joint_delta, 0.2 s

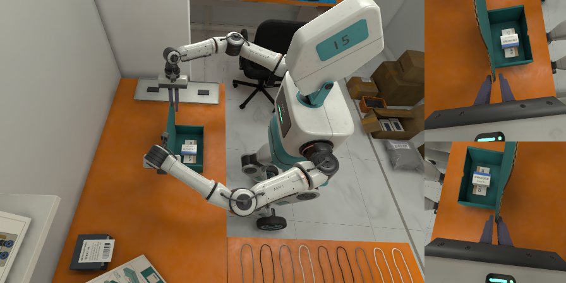R joints 98 27 -97 55 -65 83 -64, 606 -159 898, 0 33 -94, 100 1 0, 12. L joints 86 27 -69 57 -87 94 -59, 604 163 898, 0 -33 -94, -100 -1 0, 22. Torso joints 267. Base. Camera 461 603 1793, -4 -54 -84, -100 -1 5

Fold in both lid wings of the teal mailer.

R500498500497500501499488 L501499500498500501499478 B500500500
